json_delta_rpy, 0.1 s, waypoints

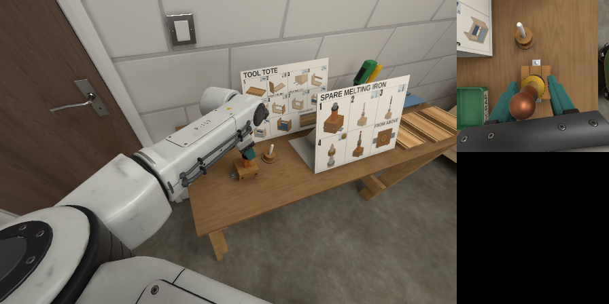R 816 -44 133, 3 -40 -91, -100 -6 0, 47. Base. Head -25 50. Camera 512 163 557, 58 -27 -77, -42 -91 0

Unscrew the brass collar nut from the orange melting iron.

{"arm": {"position": {"x": 3.0, "y": -1.7, "z": -0.6}, "rotation": {"roll": 0.1, "pitch": 0.0, "yaw": -47.1}}, "base": {"forward": 0.0, "left": 0.1, "turn_left": 0.0}, "head": {"pan": -0.1, "tilt": 0.0}}
